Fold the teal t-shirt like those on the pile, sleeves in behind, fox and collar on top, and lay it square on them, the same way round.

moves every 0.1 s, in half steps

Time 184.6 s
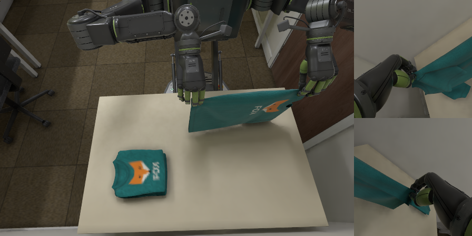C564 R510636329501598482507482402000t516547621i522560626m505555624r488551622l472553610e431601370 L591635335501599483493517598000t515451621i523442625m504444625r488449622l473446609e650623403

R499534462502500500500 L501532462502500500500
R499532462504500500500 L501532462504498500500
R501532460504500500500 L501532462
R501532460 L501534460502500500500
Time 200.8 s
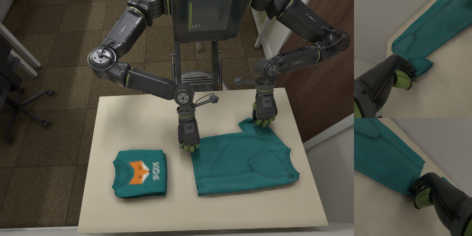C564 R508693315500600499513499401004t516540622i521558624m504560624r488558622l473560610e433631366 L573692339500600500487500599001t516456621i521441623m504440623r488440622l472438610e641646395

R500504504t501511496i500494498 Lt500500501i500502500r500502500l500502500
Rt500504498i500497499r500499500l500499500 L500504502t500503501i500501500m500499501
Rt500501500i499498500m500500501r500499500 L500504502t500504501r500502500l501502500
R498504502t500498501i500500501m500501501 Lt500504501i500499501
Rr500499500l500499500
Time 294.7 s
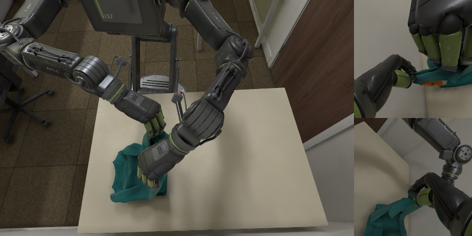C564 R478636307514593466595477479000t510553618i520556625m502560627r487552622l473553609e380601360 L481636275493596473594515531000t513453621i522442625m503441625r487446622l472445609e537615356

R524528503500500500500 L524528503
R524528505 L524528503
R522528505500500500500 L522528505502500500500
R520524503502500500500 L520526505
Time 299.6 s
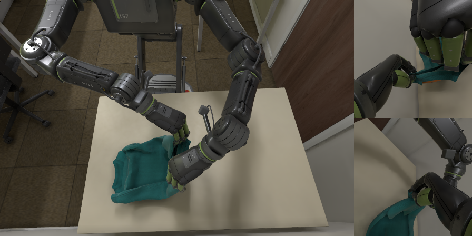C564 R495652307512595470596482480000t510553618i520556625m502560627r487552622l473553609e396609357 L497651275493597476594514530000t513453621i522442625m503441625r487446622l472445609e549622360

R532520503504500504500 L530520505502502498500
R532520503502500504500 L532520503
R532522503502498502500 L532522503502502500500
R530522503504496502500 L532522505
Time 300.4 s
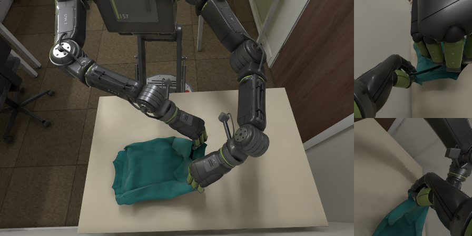C564 R508663308509597476598487483000t510553618i520556625m502560627r487552622l473553609e413615357 L511662276493598480595513528000t513453621i522442625m503441625r487446622l472445609e551625362

R510508504502500500500 L510508504
L504502502
R500498502
hold
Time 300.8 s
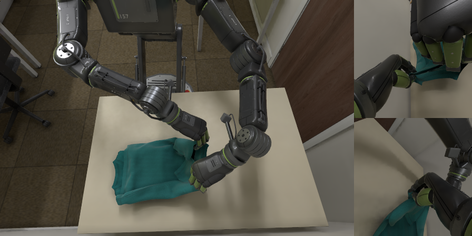C564 R509664308508597476598487482000t510553618i520556625m502560627r487552622l473553609e415616358 L512663276493598480595513528000t513453621i522442625m503441625r487446622l472445609e552626363

hold
L498496504
R498496504
R498500504 L498502502
R498514502e504512500 L498514502e496510496
R498532502e504528500 L498530504e498528496
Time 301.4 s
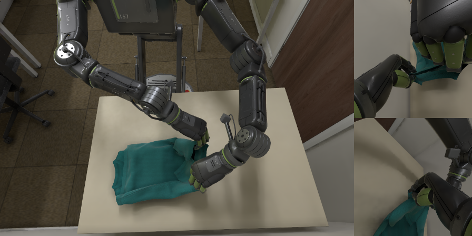C564 R510665308509597476598487482000t510553618i520556625m502560627r487552622l473553609e416617358 L512665276493598480595513528000t513453621i522442625m503441625r487446622l472445609e552626362

R498544502e504544500 L500544504e496540498
R498538502e504542502 L500538502e494538496
R498534504e504536500 L498532502e494534496
R498530504e504534500 L496530504e496532496
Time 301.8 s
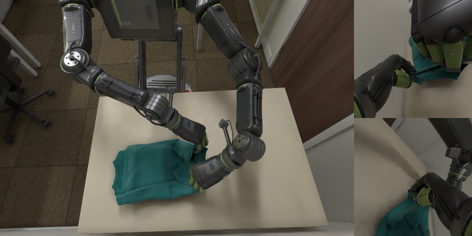C564 R510675308508597476598487482000t510553618i520556625m502560627r487552622l473553609e416625358 L512674276493598480595513529000t513453621i522442625m503441625r487446622l472445609e551635363

R498528502e504534500 L498528504e496530496
R498524502e504530500 L500524502e496528496
R498520504e504526500 L498520502e498528494
Re502518498 Le498518494
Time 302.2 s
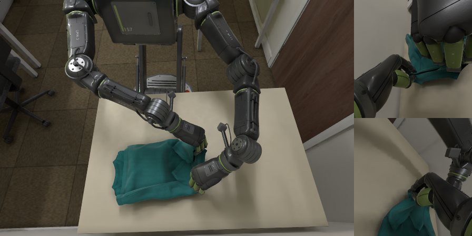C564 R510681308509597476598487482000t510553618i520556625m502560627r487552622l473553609e416632358 L512680276493598480595513528000t513453621i522442625m503441625r487446622l472445609e552642363

R498498502
hold
hold
hold
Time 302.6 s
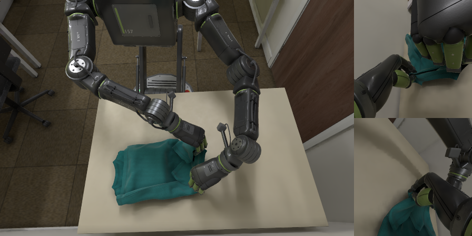C564 R509681308509597476598487482000t510553618i520556625m502560627r487552622l473553609e415632358 L512680276493598480595513528000t513453621i522442625m503441625r487446622l472445609e552642363

hold
R508508502502498500500 L508508502502502500500
R516518505 L518518505504502500500
R518520505502500502500 L520522505
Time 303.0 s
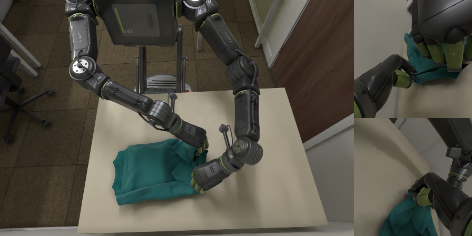C564 R511683308509597478598487483000t510553618i520556625m502560627r487552622l473553609e418634359 L514683276493598481595512528000t513453621i522442625m503441625r487446622l472445609e551643362

R516518503502500502500 L516518503502500500500
R512514502502500502500 L512514502504500500500
R508512504 L508512504
R506510504502500500500 L506508504
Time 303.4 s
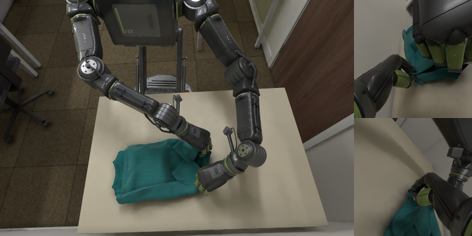C564 R515687308507598479598489483000t510553618i520556625m502560627r487552622l473553609e423636360 L517687276492598484595512528000t513453621i522442625m503441625r487446622l472445609e550644362

R504508502t510526484 L504508504502500498500t507469481i498521491
R502504502t509518491i500483493m502487494r500501500l500501500 L502506502t506475487i498517493m502511496
R500502504t506497502i500495498m502495497r500506500l500506500 L500502502500500500500t505479489i498514494m502509496
Rt505483506i500503500m502499498r500508499 Lt504486494i498510496m501507497r500499500l500498500
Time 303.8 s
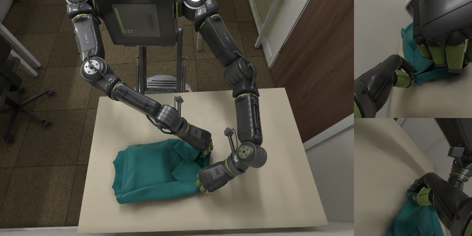C564 R516689308507598480598489483000t511552619i523555625m503560627r487553622l473555609e425637361 L518689276493599484595511528000t513454622i521442625m504441626r487446622l472445609e550644362

R498496502t505480506i498505501m501500498r500507500l500507500 L498496504t503501500i500503499m500503499r500495500l500495500
Rt506477506i498506501m501499498r500504500l500505500 Lt502511502i500498500m500500499r500493500l500493500
Rt503489502i499503500l500503500 Lt502513502m501499499
Rt500498500i500501500 Lt501511502i499497500m501499500
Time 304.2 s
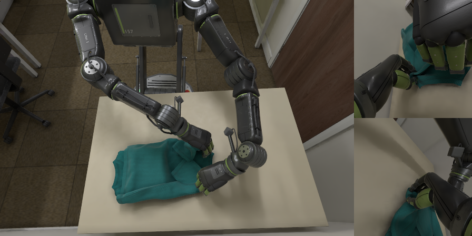C564 R516689308507598480598489483015t516531625i520561625m504560625r487560622l473562609e425637361 L518688276493598484595512528007t515463624i521441625m504440625r487440622l472438609e550644362

Rt499498500i500503500m500504500r500505500l500504500 Lt500510501i500495500m500495500r500495500l500495500
R498496504t499499500 L498496502t500505500
R498494504t499495500i500506500m500507500r500507500l500506500 L498494502t500505500i500494500m500494500r500494500l500494500
R498492502l500505500 L500492502t500504500i500495500m500495500r500495500l500495500
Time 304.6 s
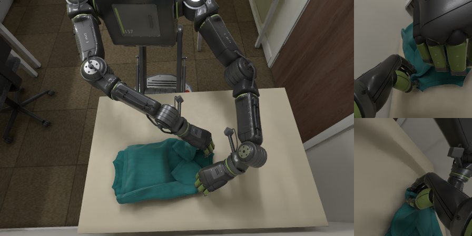C564 R516689309507598480598489483020t515529625i521564625m504564625r487565622l472567609e425637361 L518688276493598484595512528021t515472624i521436625m504435625r487435622l472433609e550644362

R500492502t500495500i500505500m500505500r500504500l500505500 L500490502t500505500i500494500m500494500r500494500l500494500
R502492504t500494500i500505500m500505500r500505500l500506500 L502490502t500505500i500494500m500495500r500494500l500494500
R500488504i500505500m500505500r500505500l500505500 L500488504t500505500m500495500r500495500l500495500
R498484504 L500484504
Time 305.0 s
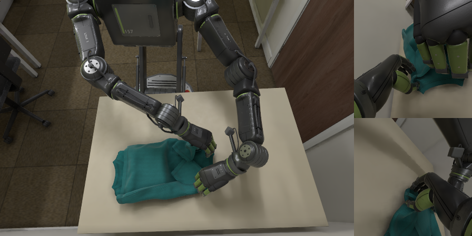C564 R516687309507598480598489483034t515523624i521571625m504571625r487572622l472574609e425636361 L519687276493598484595512528034t515477624i521428625m504428625r487428622l472426609e550643362

R498480504498500498500t500498500i500502500m500502500r500502500l500502500 L498478504i500498500
R498474502 L498472502
R496466502498500498500t500498500i500501500m500501500r500501500l500501500 L498466502t500501500r500499500l500499500
R496458504496500498500l500501500 L498460504
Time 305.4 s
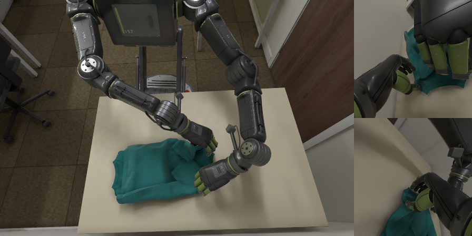C564 R516682309508597479598488483037t515521624i521573625m504573625r487574622l472576609e424633360 L519681276493598484595512528038t515479624i521427625m504427625r487426622l472425609e551641362

R496454504496500498500i500501500m500501500r500501500l500501500 L496454504t500502500i500499500m500499500r500499500l500499500
R496450506498500498500i500501500e490468496 L496448504t500501500
R496450506498500496500 L496448504
R496466504 L496466504
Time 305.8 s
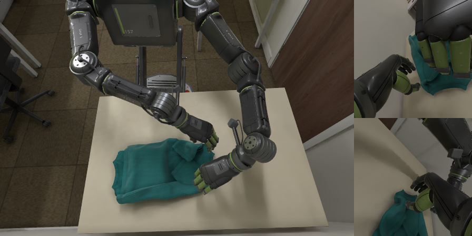C564 R516672309510597476598486483039t515520624i521574625m504574625r487574622l472576609e420627358 L518671277493598484595512528040t515480624i521426625m504426625r487425622l472424609e552637361

hold
hold
hold
R498498502
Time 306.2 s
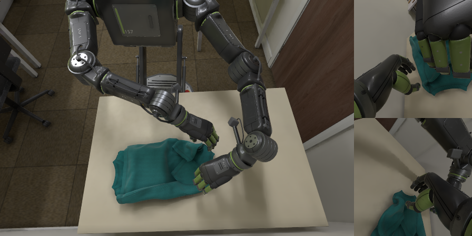C564 R515670309511597476597485483039t515520624i521574625m504574625r487574622l472576609e420627358 L518670277493598484595512528040t515480624i521426625m504426625r487425622l472424609e552637361

hold
L498496502
L498496502
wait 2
R490496504502502500500 L498496504500498500500
R482492505502506500500 L496494504500496500500
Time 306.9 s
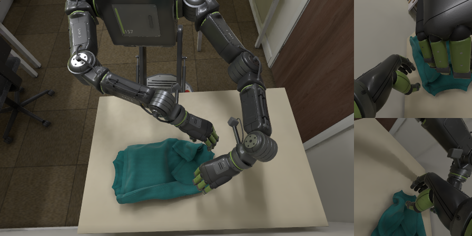C564 R515670309510597477597485483039t515520624i521574625m504574625r487574622l472576609e419627358 L518670277493599484595512529040t515480624i521426625m504426625r487425622l472424609e552637361

R466486507502510498500 L496490506502492498500
R452480506504514498500 L496486508502488498500
R440476506506518498500 L494484510502486498500
R436476510508520498500 L492484512504484498500e518492511
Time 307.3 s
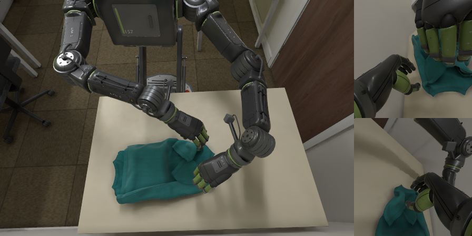C564 R505667310509597479595485472039t515520624i521574625m504574625r487575622l472576609e409624356 L517668278495599486593510536040t515480624i521426625m504426625r487425622l472424609e555637363

R434476510508522498500 L492484512504482498500
R432478508508522498500 L490484514504482498500
R432482506508522498500e444484504 L489488516504482496500
R432484506508520496500e446482506 L490488514504482496500
